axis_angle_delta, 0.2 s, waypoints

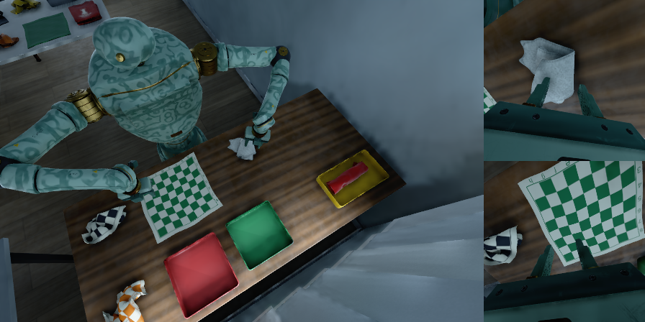R 413 -220 149, 0 1 -100, 18 98 1, 44. L 383 302 59, -10 -15 -98, 55 82 -18, 55. Base. Camera 814 -3 1005, -37 21 -91, 50 87 0

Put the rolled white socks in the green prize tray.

right position: 0.0 0.0 0.0; gripper: 4.3
left position: -0.1 -0.2 -0.8; rotation: -0.05 0.07 -1.00 0.5; gripper: 6.0
base: 0.0 0.0 0.0
